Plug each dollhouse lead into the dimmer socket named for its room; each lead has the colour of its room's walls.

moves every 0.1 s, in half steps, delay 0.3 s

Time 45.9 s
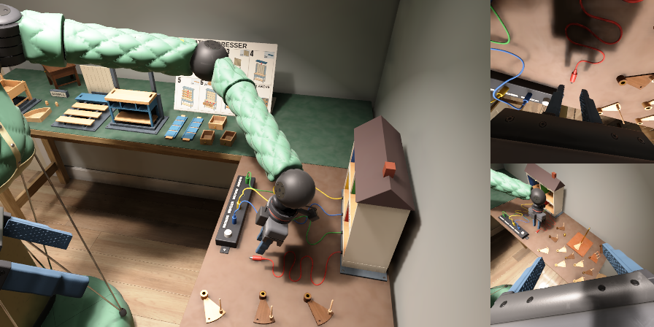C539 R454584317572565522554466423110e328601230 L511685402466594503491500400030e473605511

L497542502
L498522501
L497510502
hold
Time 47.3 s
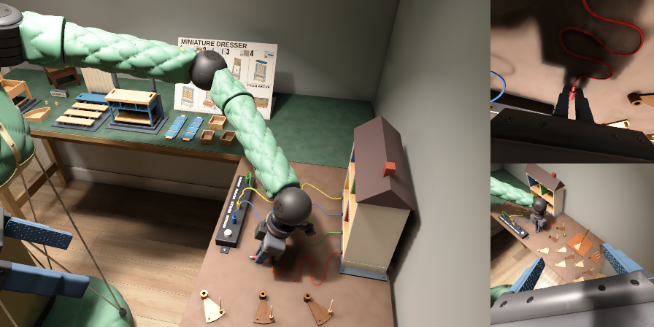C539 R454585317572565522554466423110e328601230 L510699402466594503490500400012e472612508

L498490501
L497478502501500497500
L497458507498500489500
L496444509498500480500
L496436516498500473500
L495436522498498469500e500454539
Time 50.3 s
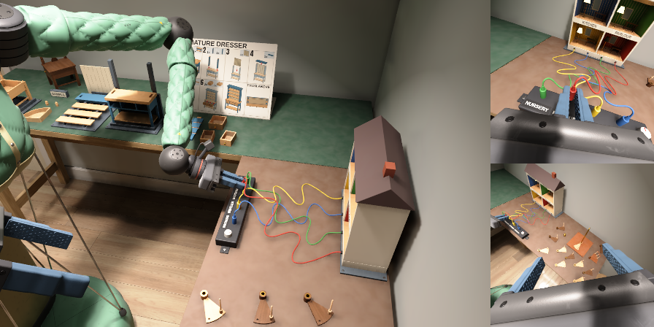C539 R454585317572565522554466423110e328601230 L501683457593538496496500400011e439609573

hold
hold
L498502501499500498500
L498506501
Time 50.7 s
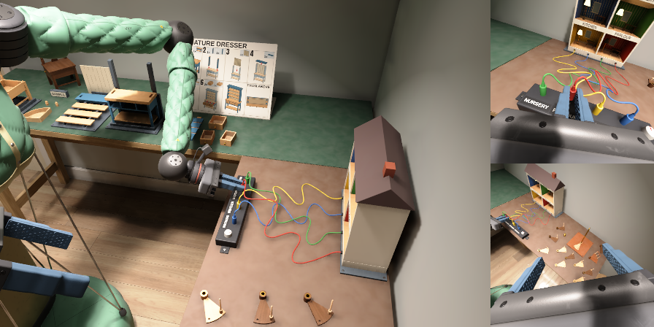C539 R454584317572565522554466423110e328601230 L500684457594535497497500400011e439611572

L499508503
L499508503
L497508502
L497508502
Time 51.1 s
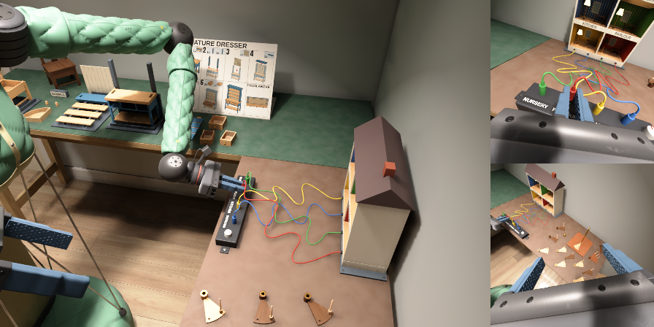C539 R454585317572565522554466423110e328601230 L500686457594534497497500400011e439612572

L498512501
L498516501
L498518501
L498524501
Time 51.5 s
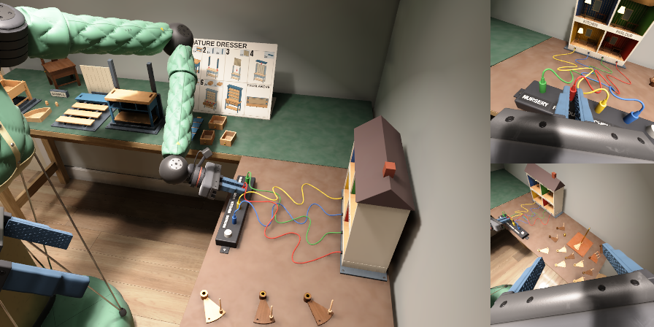C539 R454584317572565522554466423110e328601230 L501688457594534497497500400011e439613571

L498526501500502504500
L499522503
L499522503
hold
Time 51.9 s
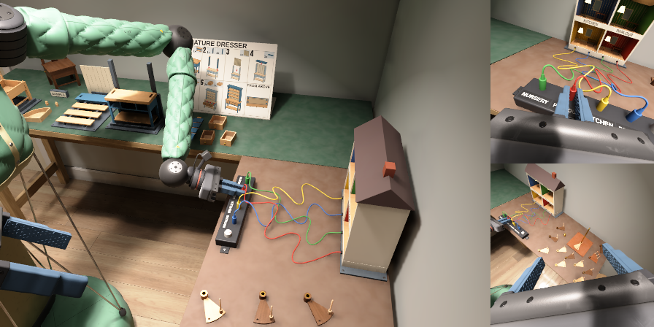C539 R454584317572565522554466423110e328602230 L500689457595532497497500400012e439615570

L499512503
L499504503
L499498503
L498496501
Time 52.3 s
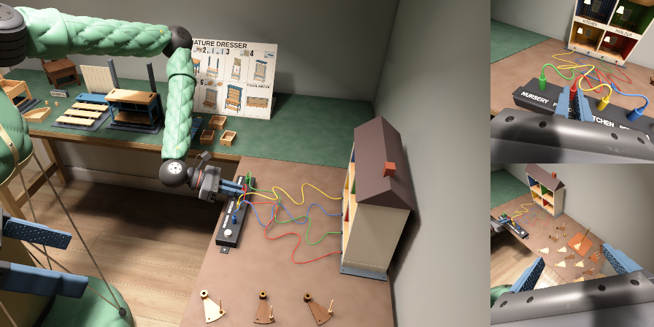C539 R454585316572565522554466423110e328602230 L500690457595531497496500400012e439615570

L498494501e509492492
hold
hold
hold
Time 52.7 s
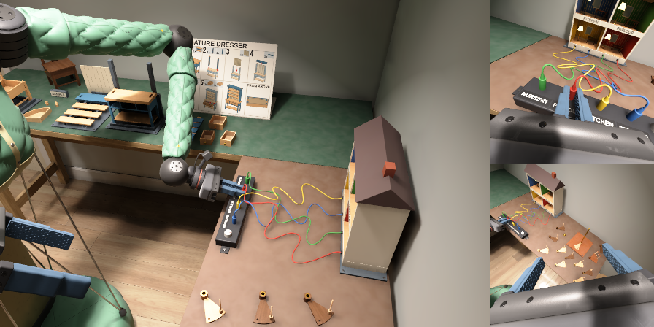C539 R454585317572565522554466423110e328602230 L500690457594534496496500400011e439614571

L497496502
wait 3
L497496502500500500518
hold
hold
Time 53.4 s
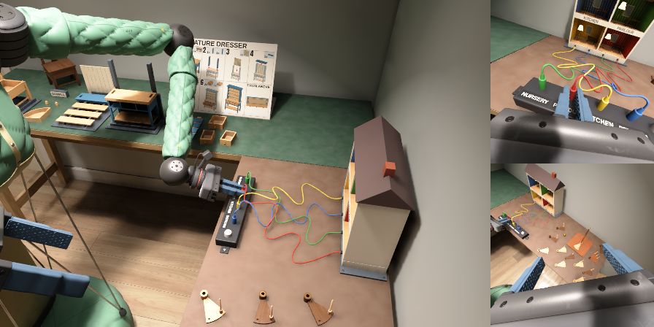C539 R454584317572565522554466423110e328601230 L500690457594535496496500400011e439613571

L499500503
L497498502
L487492501
L476480503
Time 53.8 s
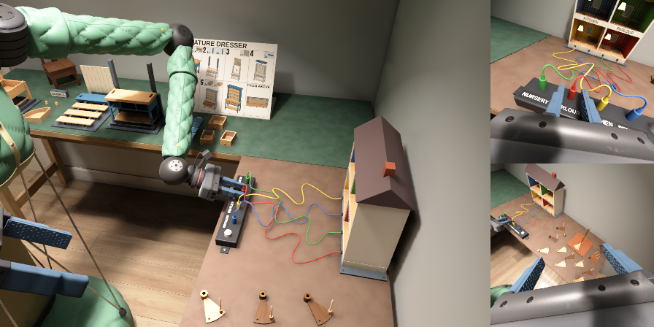C539 R454584317572565522554466423110e328601230 L500689457594535496496500400029e439613571

L464460503500500504500
L463444504501500509500
L470432504499500514500
L479424503501500521500e498448520
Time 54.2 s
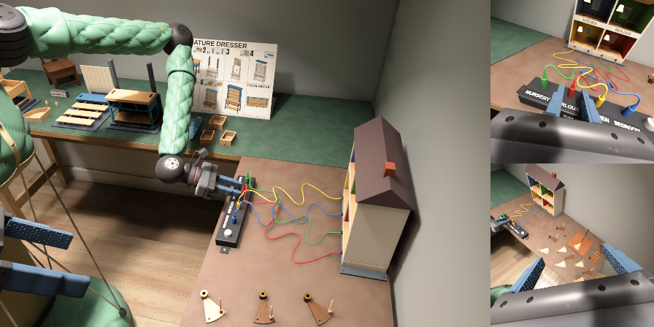C539 R454585317572565522554466423110e328601230 L497687457594535496496500400029e438613572

L488422503502500522500e502442515
L494424501501500521500e502448511
L497430502500500519500
L497444502499500514500
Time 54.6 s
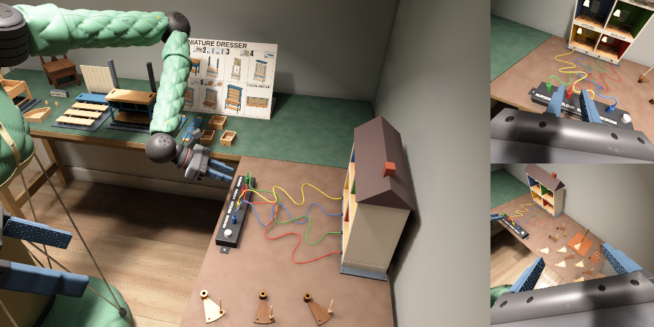C539 R454584317572565522554466423110e328601230 L491672457589546496496500400029e436605577

L498460501500500507500
L499478503
L499490503
hold
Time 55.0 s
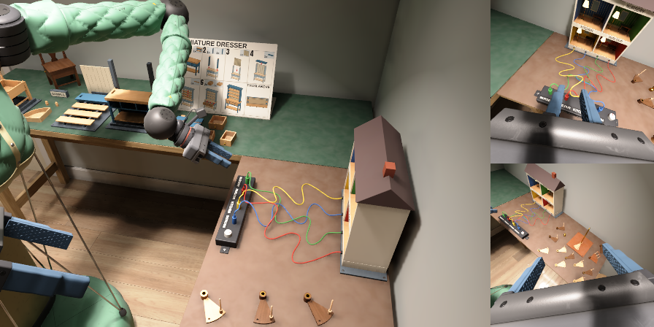C539 R454584317572565522554466423110e328602230 L490658457582557496496500400029e435595580

hold
hold
hold
hold
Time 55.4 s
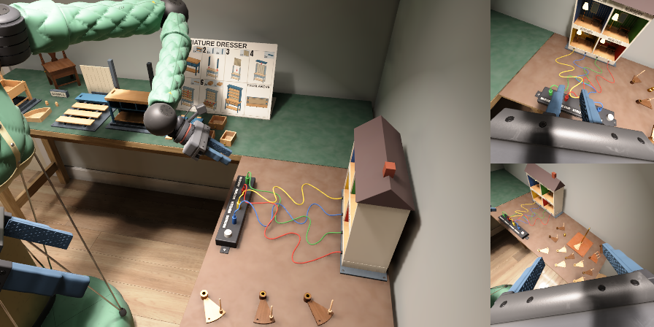C539 R454585317572565522554466423110e328602230 L490657457582557497496500400029e435593581

hold
hold
hold
hold
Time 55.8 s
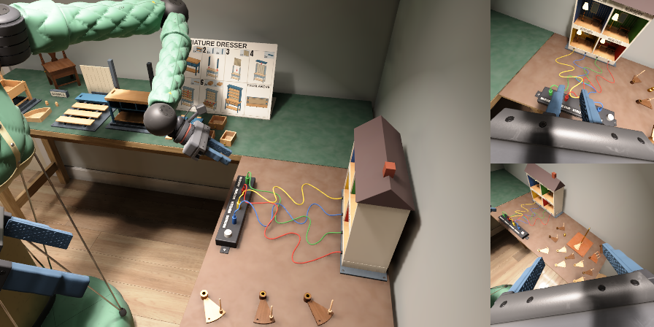C539 R454584317572565522554466423110e328601230 L490657457582557497496500400029e435593581

hold
hold
hold
hold
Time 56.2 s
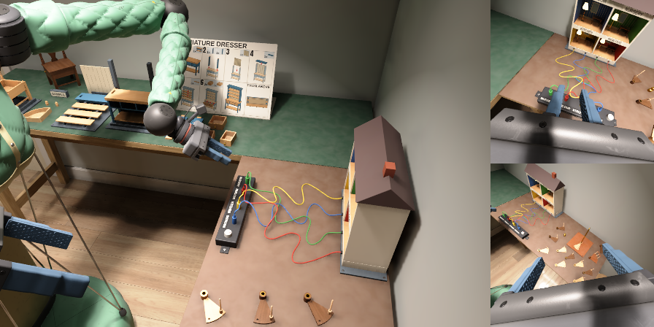C539 R454584317572565522554466423110e328601230 L490657457582557497496500400029e435593581

done
